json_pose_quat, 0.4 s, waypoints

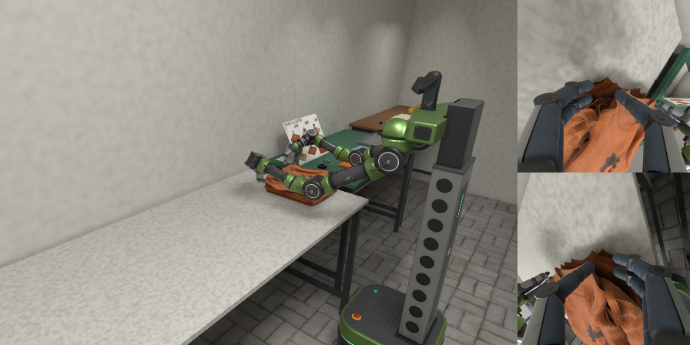R 803 -114 885, 15 51 -85, -30 -79 -53, 27, tips 0 -23 146, 12 21 147, -12 21 147. L 796 150 886, 19 -49 -85, 36 -77 53, 31, tips 0 25 146, 12 -23 147, -12 -24 147. Base. Camera -377 1723 1670, 57 -74 -36, -79 -62 3
{"right": {"position": [0.803, -0.114, 0.885], "rotation": [0.273, -0.946, 0.170, -0.032], "gripper": 0.027, "thumb": [0.000, -0.023, 0.146], "index": [0.012, 0.021, 0.147], "middle": [-0.012, 0.021, 0.147]}, "left": {"position": [0.796, 0.150, 0.886], "rotation": [0.271, 0.940, 0.204, 0.043], "gripper": 0.031, "thumb": [0.000, 0.025, 0.146], "index": [0.012, -0.023, 0.147], "middle": [-0.012, -0.024, 0.147]}, "base": [0.000, 0.000, 0.000]}

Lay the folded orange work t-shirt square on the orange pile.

{"right": {"position": [0.803, -0.113, 0.995], "thumb": [0.000, -0.022, 0.146], "index": [0.012, 0.022, 0.147]}, "left": {"position": [0.796, 0.150, 0.996], "gripper": 0.032, "thumb": [0.000, 0.024, 0.146]}}
